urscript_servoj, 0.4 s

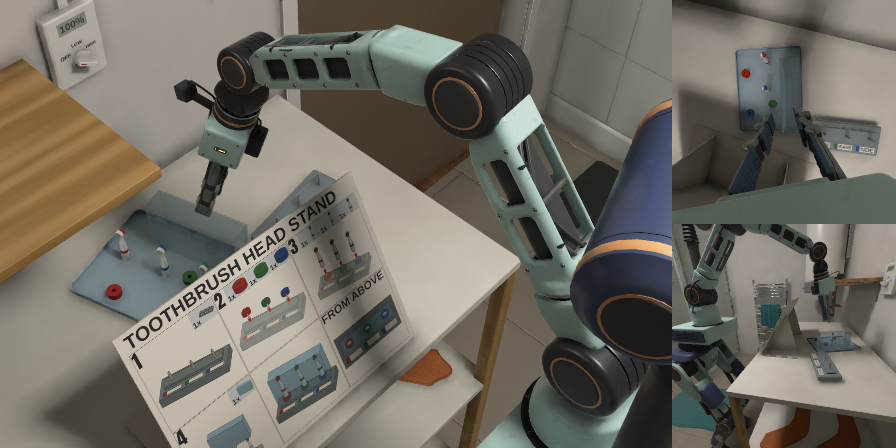R joints 2 34 10 83 3 48 -27, 654 86 1001, 24 16 -96, 51 -86 -1, 35. Torso joints 344. Base. Camera -175 674 2078, 45 -47 -75, -72 -70 1
servoj([0.0409, 0.6021, 0.1724, 1.4468, 0.0513, 0.8405, -0.4701])
rq_move(190)
set_torso([0.344])
set_base([0.000, 0.000, 0.0000])

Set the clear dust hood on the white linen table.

servoj([-0.0318, 0.6595, 0.0935, 1.4439, 0.0392, 0.7481, -0.2606])
